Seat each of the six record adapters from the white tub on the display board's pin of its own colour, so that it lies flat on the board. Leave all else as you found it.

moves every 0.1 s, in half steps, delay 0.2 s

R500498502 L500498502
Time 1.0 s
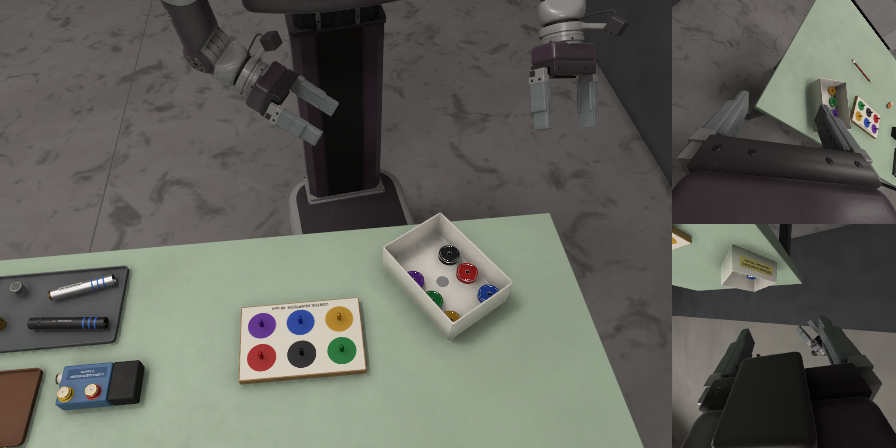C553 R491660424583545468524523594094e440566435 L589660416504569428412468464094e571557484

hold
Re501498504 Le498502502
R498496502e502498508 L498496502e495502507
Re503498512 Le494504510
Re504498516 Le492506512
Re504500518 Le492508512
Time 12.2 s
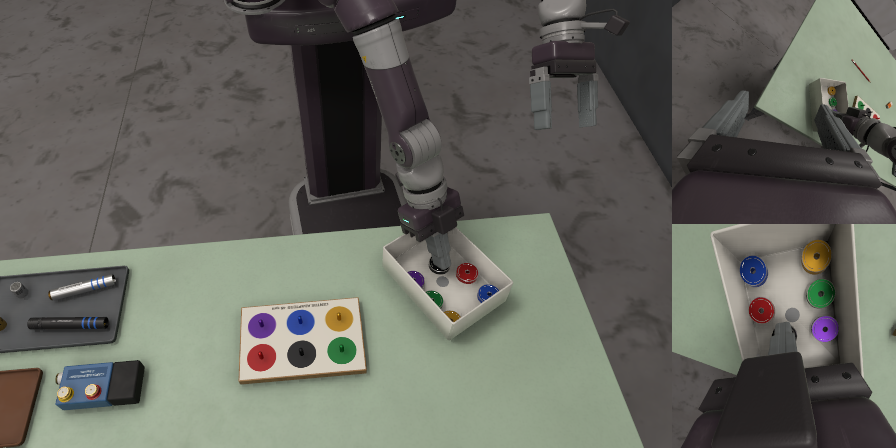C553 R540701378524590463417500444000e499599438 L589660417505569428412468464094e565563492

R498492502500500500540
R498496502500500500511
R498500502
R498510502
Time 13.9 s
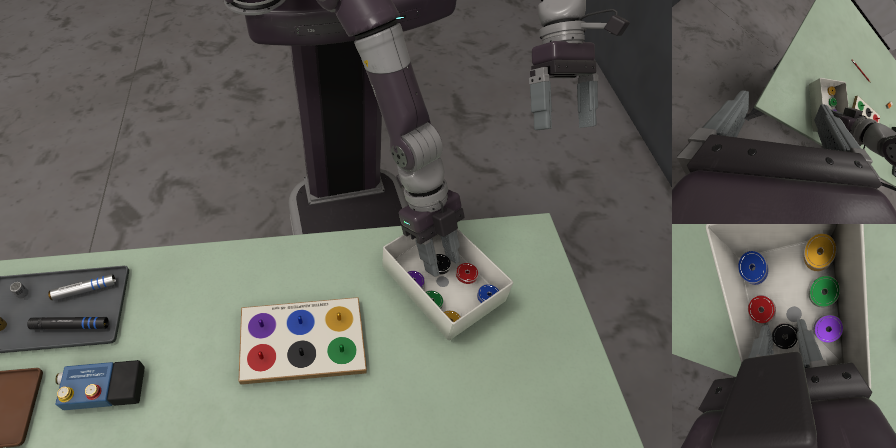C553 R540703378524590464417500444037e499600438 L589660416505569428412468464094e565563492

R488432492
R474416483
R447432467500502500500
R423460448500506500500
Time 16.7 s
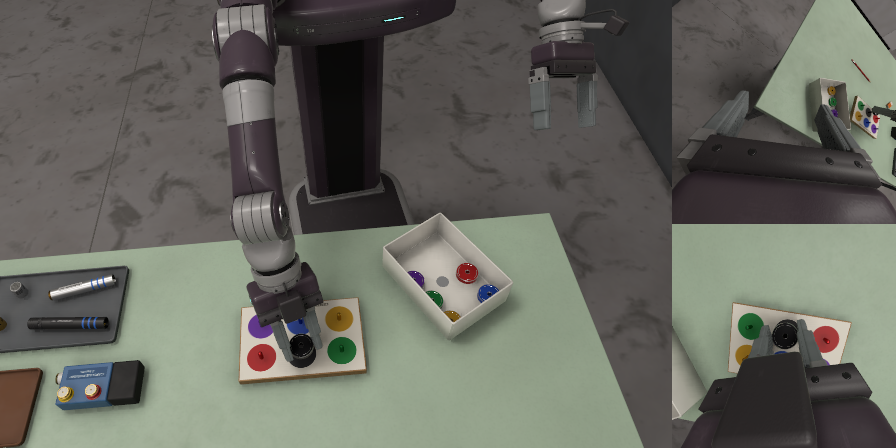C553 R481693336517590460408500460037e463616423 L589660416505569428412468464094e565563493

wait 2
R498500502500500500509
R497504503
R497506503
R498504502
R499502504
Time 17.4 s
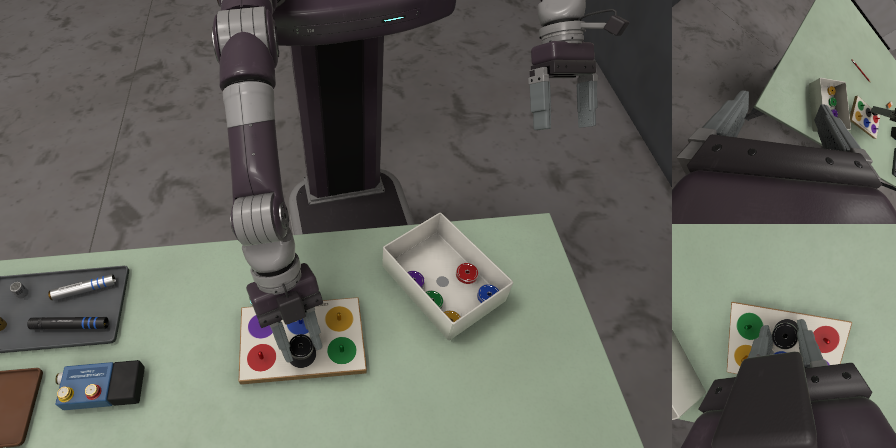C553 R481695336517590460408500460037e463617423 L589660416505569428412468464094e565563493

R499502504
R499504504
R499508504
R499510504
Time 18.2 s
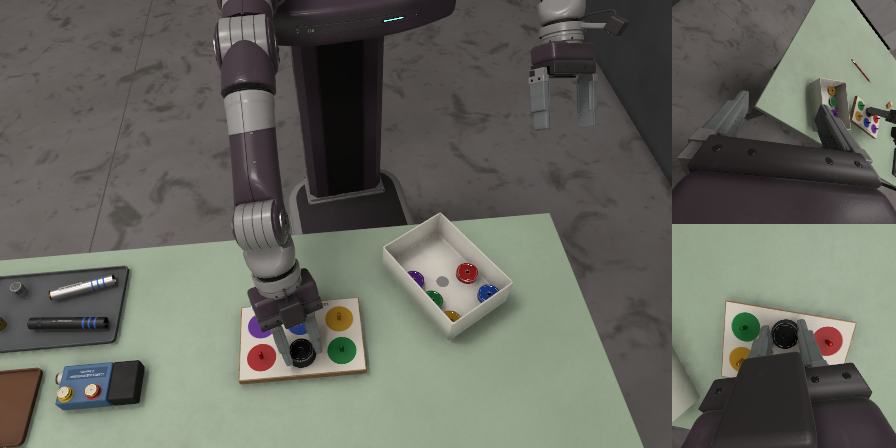C553 R480698336517590460408500460038e463620423 L589660416505569428412468464094e565563493

hold
hold
hold
R501500504500500500510
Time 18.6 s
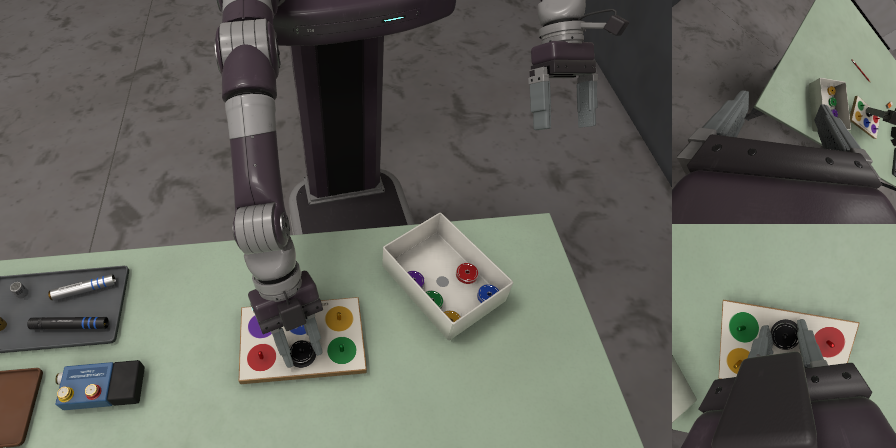C553 R480700336517590460408500460038e463622423 L589660416505569428412468464094e565563493

R501500504500500500509
hold
R498496502
R498486502
R501468504
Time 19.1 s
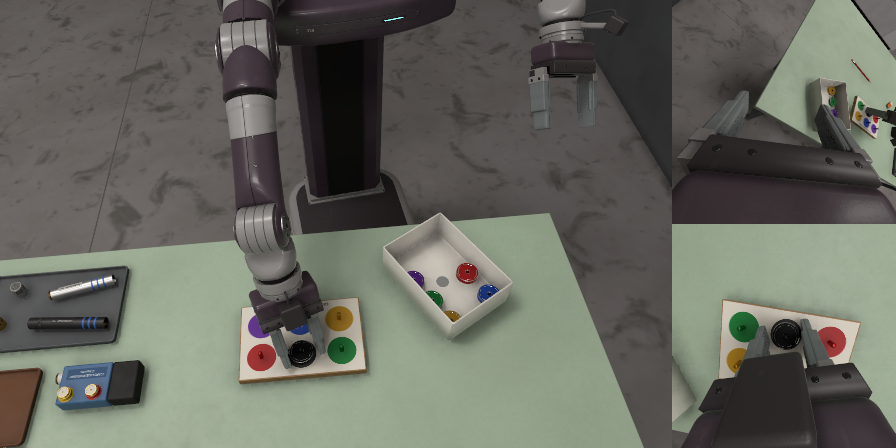C553 R481700336517590460408500460047e463622423 L589660416505569428412468464094e565563493

R516450515500498500500
R542440531500496500500
R567448550502492502460
R584466563502488502460
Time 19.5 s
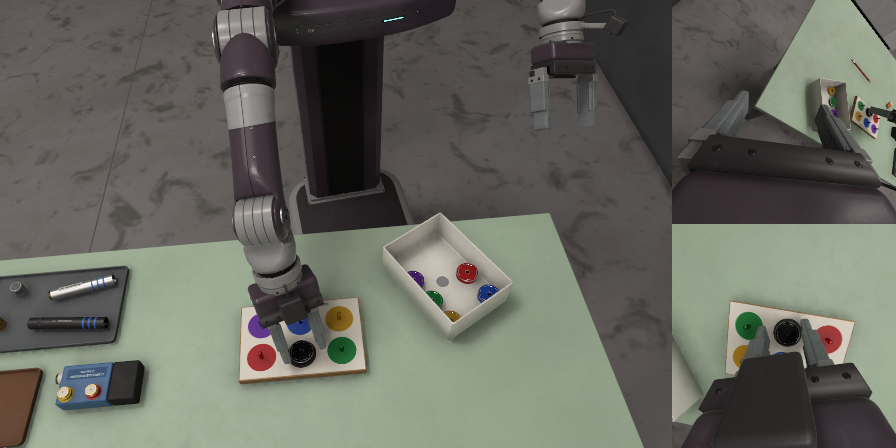C553 R483693338518590460409500459047e465609424 L589660416505569428412469464094e565563493

R591482568504488501471
R595490567504486501500
R595494567504486501500
R596494569504488501500
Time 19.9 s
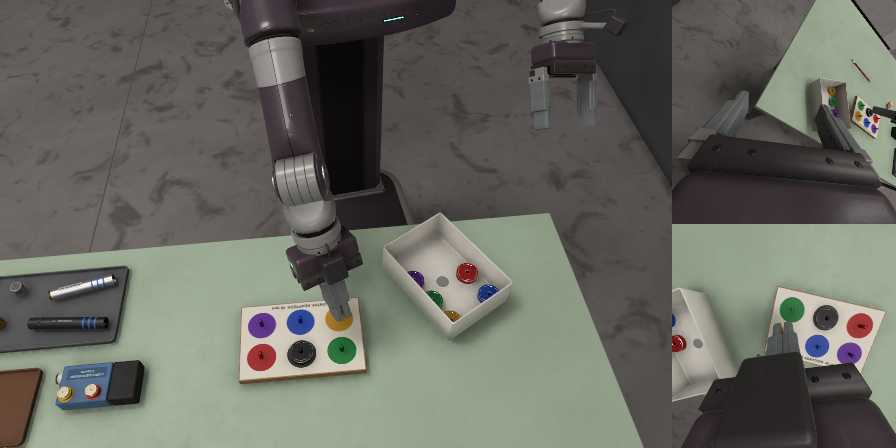C553 R501686351520590462412500452000e475595429 L589660416505569428412468464094e565563492

R591496566502490502500
R581498560502492500500
R564500547
R542502531
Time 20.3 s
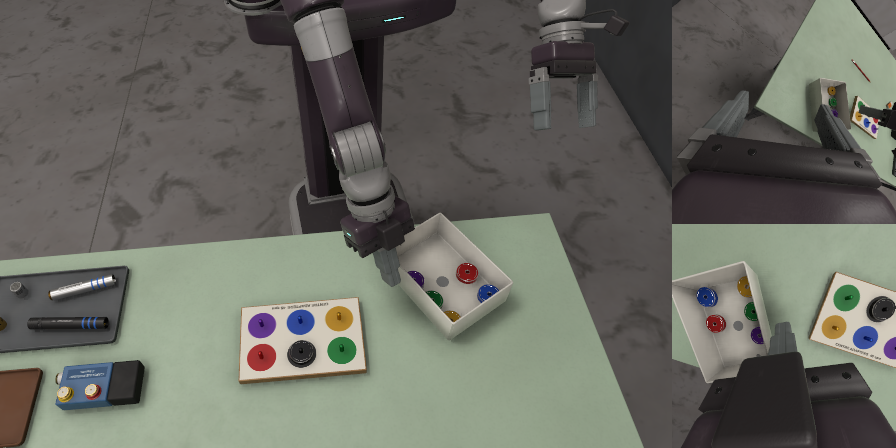C553 R521686364522591465416499445000e486590435 L589660416505569428412468464094e565563493

R520502518500498500500
R506500509
hold
hold
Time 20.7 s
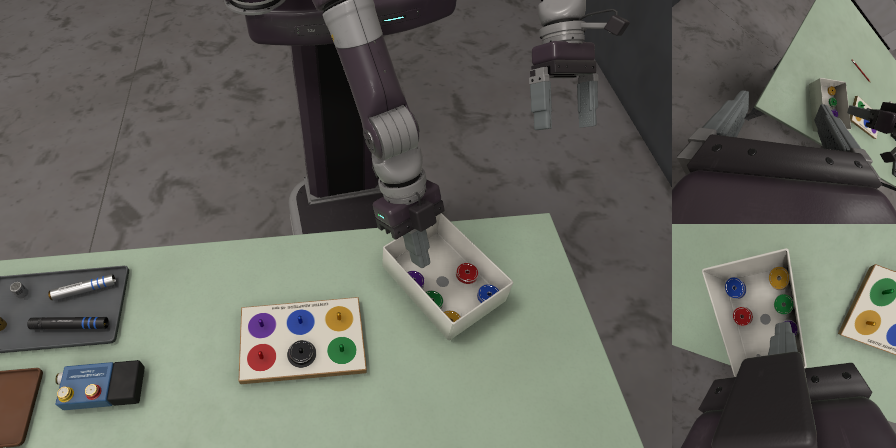C553 R529686370523591466417500444000e490590437 L589660416505569428412468464094e565563492

hold
hold
hold
R496498501
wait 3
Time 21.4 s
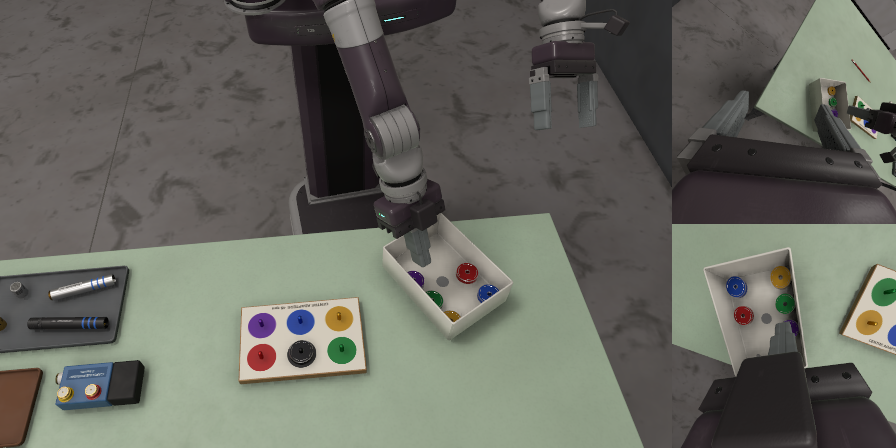C553 R529686370523591466417500444000e490590437 L589660416505569428412468464094e565563492

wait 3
R498510500
R498526500
R498546500
R498556500
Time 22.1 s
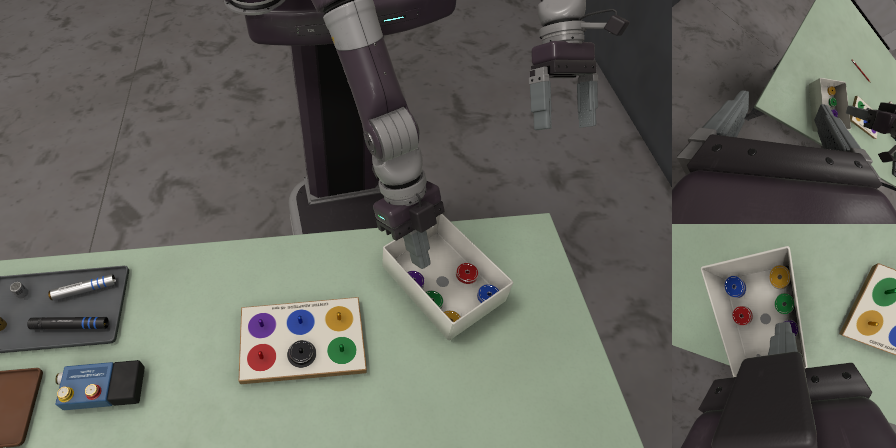C553 R529689370523591466417500444000e490592436 L589660417505569428412468464094e565563492

R497550503
R497532503
R498520502
R501510504
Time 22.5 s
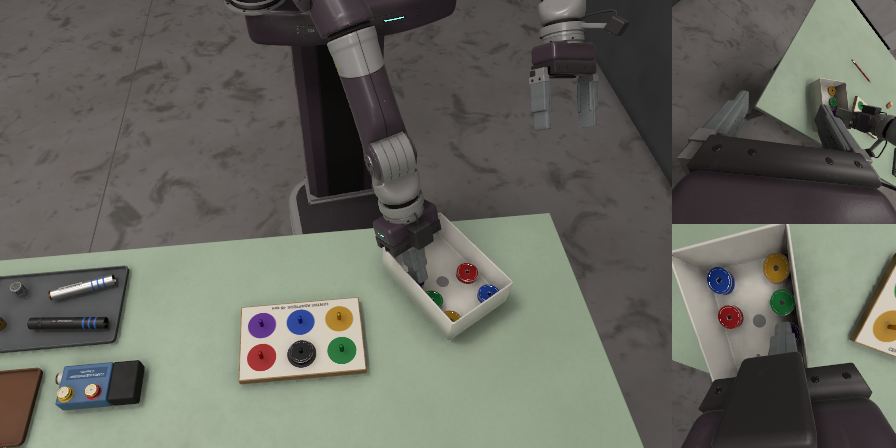C553 R529700370523591466417500444000e491600434 L589660416505569428412468464094e565563492

R508504508
R518504514
R527504519
R527504519
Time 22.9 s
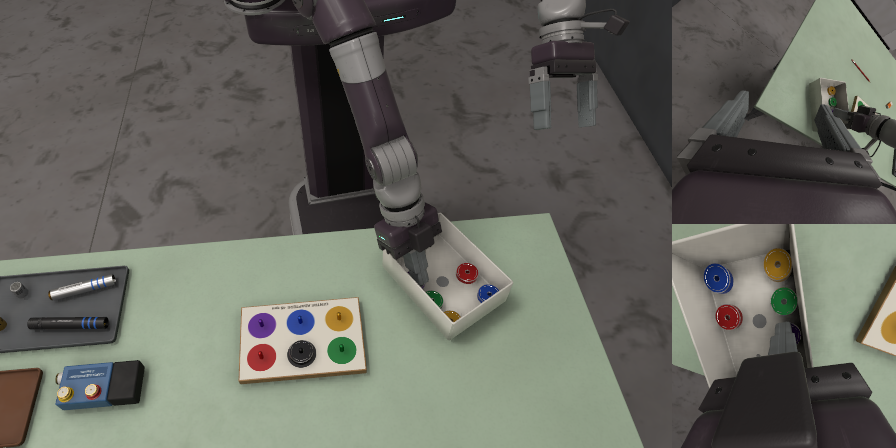C553 R531701371523591466417500444000e493601435 L589660417505569428412468464094e565563492

R517504513
hold
hold
hold
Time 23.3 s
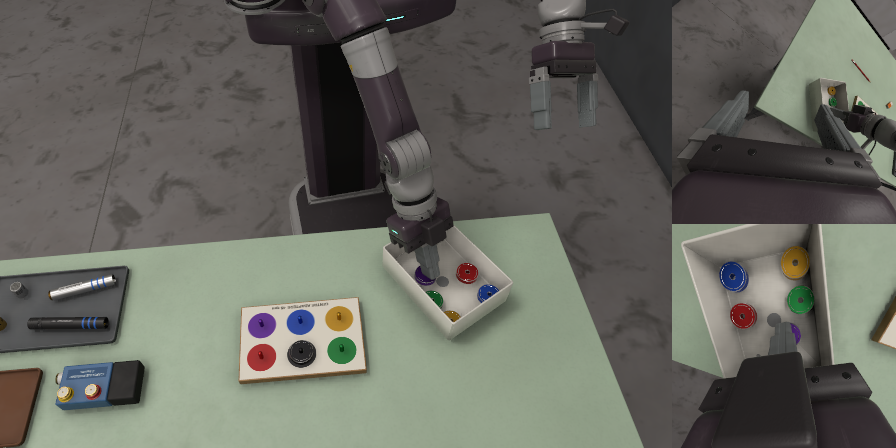C553 R535701373523591466417500444000e495601436 L589660417505569428412468464094e565563492

R497498503
R494492501502500500540
R496490499500500500540
R498492500500500500540
R498496502500500500540
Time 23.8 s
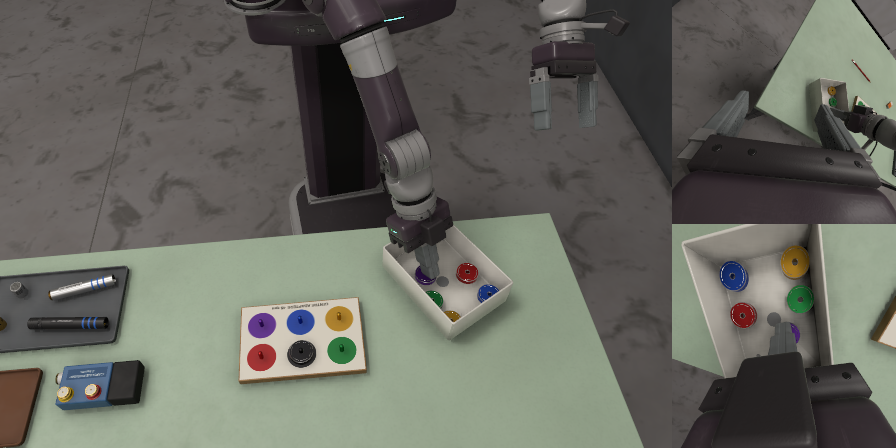C553 R534700373523591466417500444000e495600436 L589660416505569428412468464094e565563492

R498498500500500500540
R498498500500500500540
R498498500500500500540
R498498502500500500511
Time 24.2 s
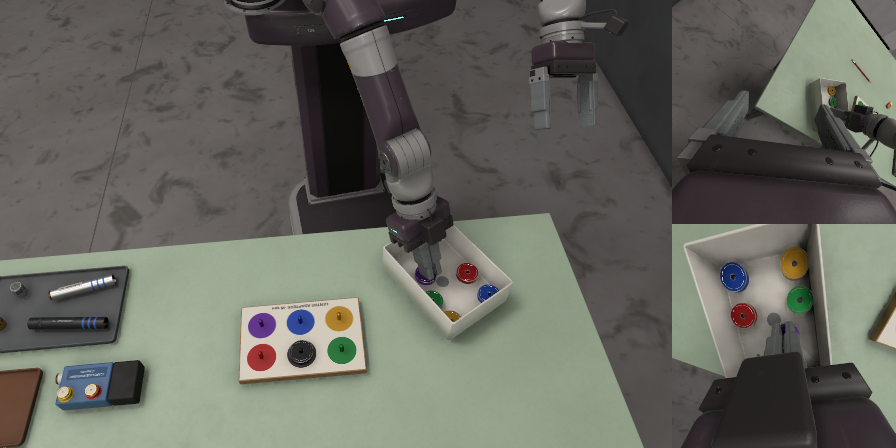C553 R534700373523592467417500444037e495600436 L589660416505569428412468464094e565563492

R498500502
R496508501
R494518499
R496514501
